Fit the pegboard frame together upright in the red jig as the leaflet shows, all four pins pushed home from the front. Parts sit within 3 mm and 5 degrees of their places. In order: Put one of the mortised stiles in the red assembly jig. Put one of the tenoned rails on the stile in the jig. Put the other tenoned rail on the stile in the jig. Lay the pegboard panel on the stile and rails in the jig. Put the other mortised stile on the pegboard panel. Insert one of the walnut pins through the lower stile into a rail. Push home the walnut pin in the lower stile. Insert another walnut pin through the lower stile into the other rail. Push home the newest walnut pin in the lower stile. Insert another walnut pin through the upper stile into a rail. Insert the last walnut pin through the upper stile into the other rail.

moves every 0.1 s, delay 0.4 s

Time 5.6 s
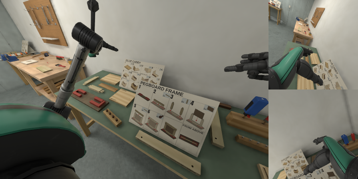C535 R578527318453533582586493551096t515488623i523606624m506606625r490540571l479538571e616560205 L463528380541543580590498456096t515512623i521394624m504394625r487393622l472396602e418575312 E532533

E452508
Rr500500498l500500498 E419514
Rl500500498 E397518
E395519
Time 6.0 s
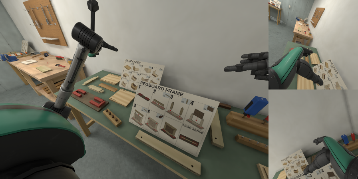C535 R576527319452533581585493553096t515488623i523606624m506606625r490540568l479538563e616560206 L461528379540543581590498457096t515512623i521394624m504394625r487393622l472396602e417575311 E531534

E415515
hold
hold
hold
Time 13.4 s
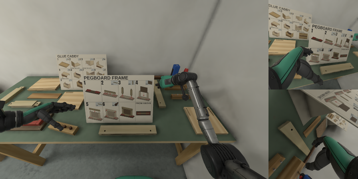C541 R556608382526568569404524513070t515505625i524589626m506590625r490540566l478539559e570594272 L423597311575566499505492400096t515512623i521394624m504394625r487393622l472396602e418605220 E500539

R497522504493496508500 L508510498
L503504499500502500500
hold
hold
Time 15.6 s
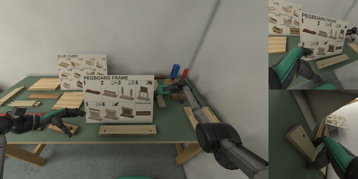C541 R551635387500585553400499500070t515505625i524589626m506590625r490540566l478539559e568584283 L430606309574566489494491401096t515512623i521394624m504394625r487393622l472396602e420605218 E500539

Ri500496500m500495500
Rt500503500i500496500m500495500
Rt500503500i500496500m500495500
Rt500503500i500496500m500495500
Rt500504500i500496500m500495500
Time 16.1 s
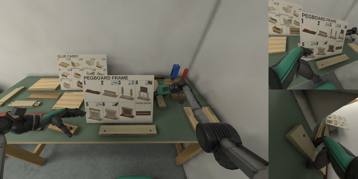C541 R551635387500585553400499500063t515508625i524586626m506585625r490540566l478539559e568584283 L430606309574566489494491401096t515512623i521394624m504394625r487393622l472396602e420605218 E500539

Ri500495500m500499500
Rt500504500m500501500
Rt500504500i500495500
Rt500504500i500495500
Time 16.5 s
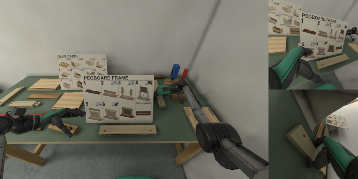C541 R551635387500585553400499500056t515511625i523583626m506580625r490540566l478539559e568584283 L430606309574566489494491401096t515512623i521394624m504394625r487393622l472396602e420605218 E500539

Rt500504500i500495500
Rt500507499i500496499m500496499
Rt501523495i499488498m500488497r500501498l501501498
Rt503537488i499481496m500481495r500500497
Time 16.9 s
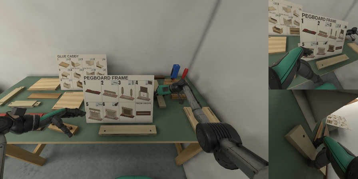C541 R551635387500585553400499500049t515515625i523578626m506580626r490540566l478539559e568584283 L430606309574566489494491401096t515512623i521394624m504394625r487393622l472396602e420605218 E500539

Rt504541486i499478495m499481494r500500497l501501497
Rt504541485i498476494m499479493r500500497
Rr500500497l500500498
Rt504541485r500500497l500500498
Rr500500497l500500498
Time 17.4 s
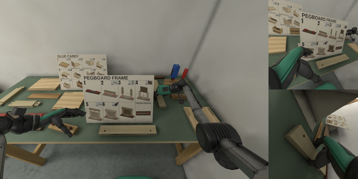C541 R551635387500585553400499500044t515518624i523577625m507578625r490540564l479540558e568584283 L430606309574566489494491401096t515512623i521394624m504394625r487393622l472396602e420605218 E500539

hold
Rr500501497l500501498
Li501500500r500508501l500501501
Li502500500m501500500r500538496l502520507
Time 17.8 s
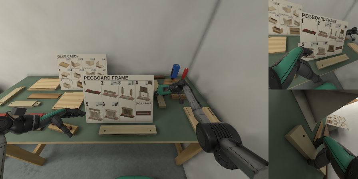C541 R551635387500585552400499500043t515518625i522576625m506577625r490540559l479540554e568584283 L430606309574566489494491401096t515512623i521394624m504394625r487393622l472396602e420605218 E500539

Rr499501499l500501498 Li502500500m502500500r502563471l505552498
Lr502553450l507562471
Lr502526452l505541452
Rr500502499 Lr501504473l502514462
Ll500500483
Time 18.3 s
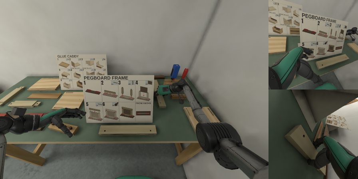C541 R551635387500585552400499500043t515518625i522576625m506577625r490541557l478541552e568584283 L430606309574566489494491401096t515512623i523395624m505394625r487434616l474420609e420605218 E500539

hold
R500493500 Lr500500499l500499498
R500480500 Lr500500499l501499499
R501466501t503538486i499479495m499481494 Ll501499499
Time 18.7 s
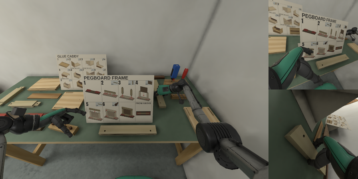C541 R551635387500585552400499500043t515518625i522576625m506577625r490543556l478542551e568584283 L430606309574566489494491401096t515512623i523394624m506394625r490460567l478462562e420605218 E500539

R502459500501500501500t502531491i500484497m500485496
R505454497501500504500t502534489i500482496m500483495
R509450494500499507500t503538487i499480496m499481494
R511447492500499509500t503541485i498478495m499478493
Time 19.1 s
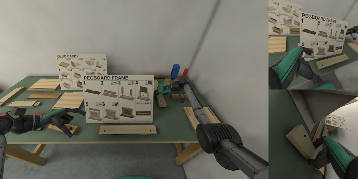C541 R551629387500585552400500500043t516519624i523576625m506577625r490543556l478542551e569585282 L430606309574566489494491401096t515512623i523394624m506394625r490460566l479461560e420605218 E500539

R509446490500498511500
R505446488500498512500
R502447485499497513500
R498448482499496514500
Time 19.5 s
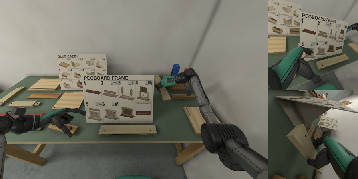C541 R554609385493585553400492500043t516519624i524576625m506578625r490543556l478542551e573584282 L430606309574566489494491401096t515512623i523394624m506394625r490460566l479461560e420605218 E500539

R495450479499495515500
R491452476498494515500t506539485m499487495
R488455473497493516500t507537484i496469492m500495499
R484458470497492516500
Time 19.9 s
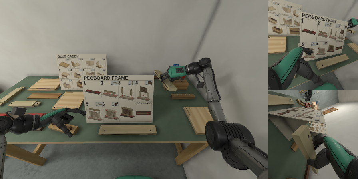C541 R555588379476582552403474496039t514520624i525577626m506570624r490543556l478542551e576582283 L430606309574566489494491401096t515512623i523394624m506394625r490460566l479461560e420605218 E500539

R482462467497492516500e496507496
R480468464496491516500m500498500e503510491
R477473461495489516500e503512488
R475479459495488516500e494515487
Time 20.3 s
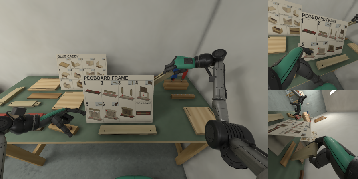C541 R549569368455576546412454488023t512529623i527577625m506556619r490543556l478542551e574583283 L430606309574566489494491401096t515512623i523394624m506394625r490460566l479461560e420605218 E500539

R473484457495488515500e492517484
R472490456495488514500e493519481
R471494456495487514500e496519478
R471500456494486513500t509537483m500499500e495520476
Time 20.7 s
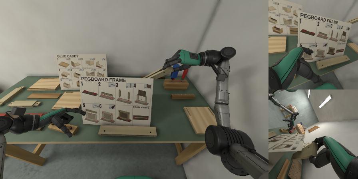C541 R539557352434567535425437480023t511528623i527576625m506556620r490543556l478542551e574587278 L430605309574566489494491401096t515512623i523394624m506394625r490460566l479461560e419605218 E500539

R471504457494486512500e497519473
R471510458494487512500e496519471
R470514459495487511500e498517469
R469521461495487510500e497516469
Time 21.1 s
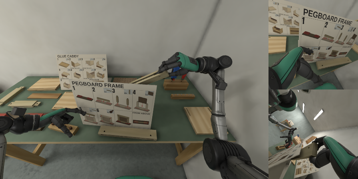C541 R527554333419555518442423474023t511528623i527576625m506556620r490543556l478542551e572595269 L430606309574566489493491401096t515512623i523394624m506394625r490460566l479461560e420605218 E500539

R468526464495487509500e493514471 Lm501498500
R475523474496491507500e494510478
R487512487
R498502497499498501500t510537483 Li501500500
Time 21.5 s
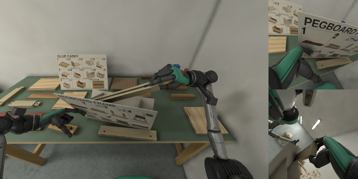C541 R514560316410544500458414470023t512528623i526576625m506555620r490543556l478542551e572602257 L430606309574566489494490401096t515512623i523395624m505395626r490460566l479461560e420605218 E500539

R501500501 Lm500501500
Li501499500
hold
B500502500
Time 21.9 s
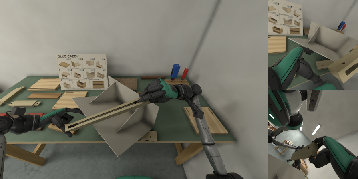C541 R508566309408539492465411470022t512528623i527576625m506556620r490543556l478542551e570605251 L430605309574566489494491401096t515512623i523395624m506393626r490460566l479461560e420605218 E500539

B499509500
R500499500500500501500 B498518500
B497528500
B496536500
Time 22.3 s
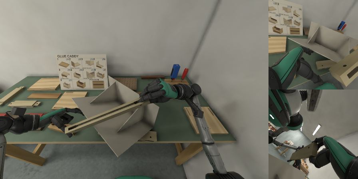C541 R508566309408539491465411470023t512528623i527576625m506555620r490543556l478542551e570605251 L430605309574566489494491401096t515512623i524394624m506394626r490460566l479461560e419605218 E500539

Rt511537483i493471493 B495543500
B495548500
B494551500
B494551500
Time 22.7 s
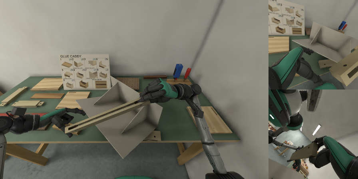C541 R508566309408538491466411470023t512528623i527576625m506555620r490543556l478542551e569605251 L430605309574566489494491401096t515512623i524395625m506394626r490460566l479461560e419605218 E500539

B494550500
Rt506538482i497471493m500501501 B495546500
B495540500
B497533501
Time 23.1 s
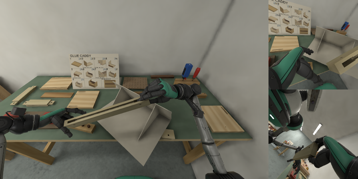C541 R508566309408539491465411470023t516528624i523577625m506554620r490543556l478542551e570605251 L430606309574566489494491401096t515512623i524395624m506394626r490460566l479461560e420605218 E500539

B498524500
B499514500
hold
hold
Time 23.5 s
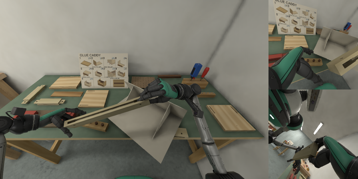C541 R508566309408539491465411470023t514528623i524577625m505555620r490543556l478542551e571605252 L430606309574566489494491401096t515512623i524395624m506394626r490460566l479461560e420605218 E500539

B499501500
Rt506538482
B500503500
B500503500
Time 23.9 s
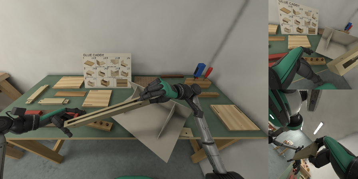C541 R508566309408539491465411470023t514528623i524577625m505555620r490543556l478542551e570605251 L430606309574566489494491401096t515512623i524395624m506394626r490460566l479461560e420605218 E500539

B500504500
B499504500
B499505500
B499505500
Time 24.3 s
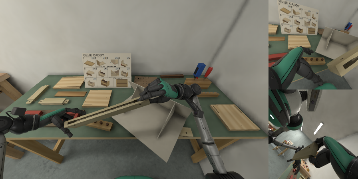C541 R508566309408539491465411470023t513528623i524577625m505555620r490543556l478542551e570605252 L430606309574566489494491401096t515512623i524395624m506394626r490460566l479461560e420605218 E500539

B500506500
B499507500
Rt506538482i497471493 B499508500
B499508500
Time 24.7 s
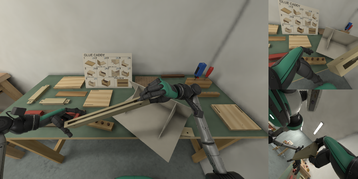C541 R508566309408539491465411470023t513528623i524577625m505555620r490543556l478542551e570605252 L430605309574566489494491401096t515512623i524395624m506394626r490460566l479461560e419605218 E500539

B499508500
B499509500
B499509500
B499510500
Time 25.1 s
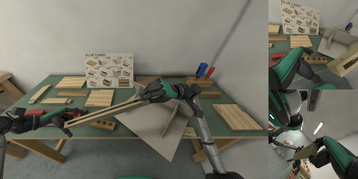C541 R508566309408539491465411470023t512528623i525577625m505555620r490543556l478542551e570605251 L430605309574566489494491401096t515512623i524395624m506394626r490460566l479461560e420605218 E500539

B499510500
B499511500
B499510500
B499511500
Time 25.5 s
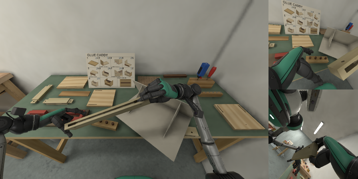C541 R508566309408539491465411470023t512528623i525577625m505555620r490543556l478542551e570605251 L430606309574566489494491401096t515512623i524395624m506394626r490460566l479461560e420605218 E500539

B499511500
B499512500
B499511500
B498512500
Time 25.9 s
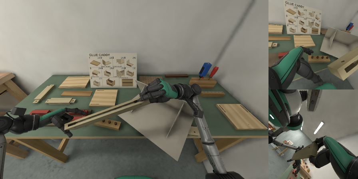C541 R508566309408539491465411470023t512528623i525577625m505555620r490543556l478542551e570605251 L430605309574566489494491401096t515512623i524395624m506394626r490460566l479461560e420605218 E500539

B498512500
Rm500499499 B499512500
B499511500
B499512500
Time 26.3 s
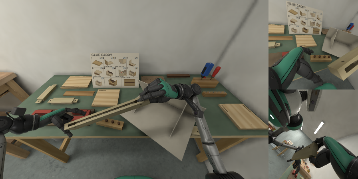C541 R508566309408539491465411470023t512528623i525577625m505555620r490543556l478542551e570605251 L430606309574566489494491401096t515512623i524395624m506394626r490460566l479461560e420605218 E500539

B499512500
B499511500
B498511500
B498511500
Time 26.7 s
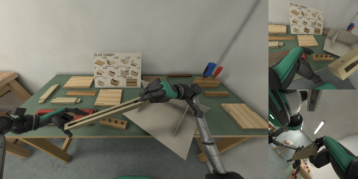C541 R508566309408539491465411470023t512528623i525577625m505555620r490543556l478542551e570605251 L430605309574566489494491401096t515512623i524395624m506394626r490460566l479461560e419605218 E500539

B499511500
B499510500
B499510500
B499510500
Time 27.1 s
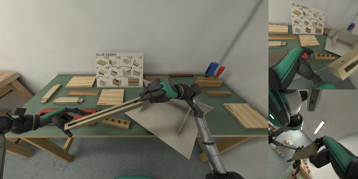C541 R508566309408539491465411470023t512528623i525577625m505555620r490543556l478542551e570605251 L430605309574566489494491401096t515512623i524395624m506394626r490460566l479461560e419605218 E500539

B499510500
B499509500
B499508500
B499508500
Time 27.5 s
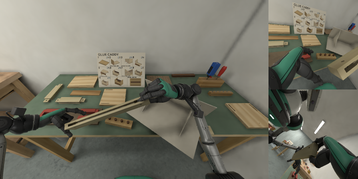C541 R508566309408539491465411470023t512528623i525577625m505555620r490543556l478542551e570605251 L430605309574566489494491401096t515512623i524395624m506394626r490460566l479461560e420605218 E500539

B499508500
B499507500
B499507500
B499506500
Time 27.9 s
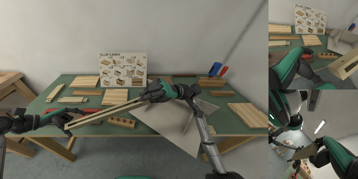C541 R508566309408539491465411470023t512528623i525577625m505555620r490543556l478542551e570605251 L430606309574566489494491401096t515512623i524395624m506394626r490460566l479461560e420605218 E500539

B500505500
B500504500
B500504500
B499504500
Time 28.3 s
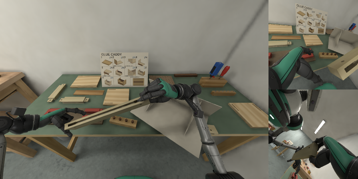C541 R508566309408539491465411470023t512528623i525577625m505555620r490543556l478542551e570605251 L430605309574566489494491401096t515512623i524395624m506394626r490460566l479461560e420605218 E500539

B499503500
B500502500
B500501500
hold
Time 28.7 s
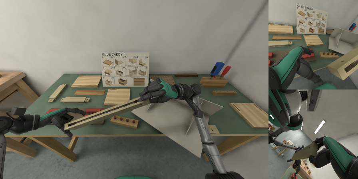C541 R508566309408539491465411470023t512528623i525577625m505555620r490543556l478542551e570605251 L430606309574566489494491401096t515512623i524395624m506394626r490460566l479461560e419605218 E500539

B500502500
B500507500
B498513500
B497520500
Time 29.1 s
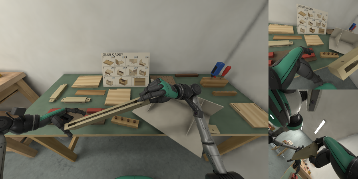C541 R508566309408539491465411470023t512528623i525577625m505555620r490543556l478542551e570605251 L430606309574566489494491401096t515512623i524395624m506394626r490460566l479461560e420605218 E500539

B497526501
B497533500
B496538500
B495543500
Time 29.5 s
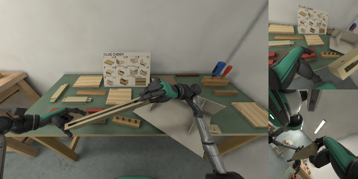C541 R508566309408538491466411470023t512528623i525577625m505555620r490543556l478542551e569605251 L430605309574566489494491401096t515512623i524395624m506394626r490460566l479461560e419605218 E500539

B494547501
B494551500
B494553500
B494555500
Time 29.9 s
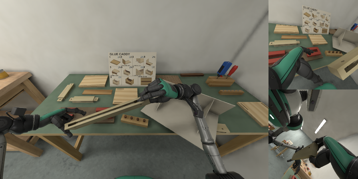C541 R508566309408539491465411470023t512528623i525577625m505555620r490543556l478542551e570605251 L430605309574566489494491401096t515512623i524395624m506394626r490460566l479461560e419605218 E500539

B494557500
B494557500
Rt509538482m501500500 B494556500
B494554500
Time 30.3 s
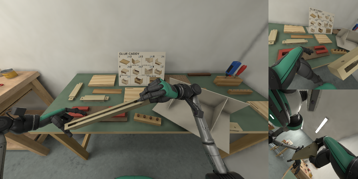C541 R508566309408539491465411470023t512528623i525577625m505555620r490543556l478542551e570605251 L430605309574566489494491401096t515512623i524395624m506394626r490460566l479461560e420605218 E500539

B494553500
B494549500
B495545500
B496540500
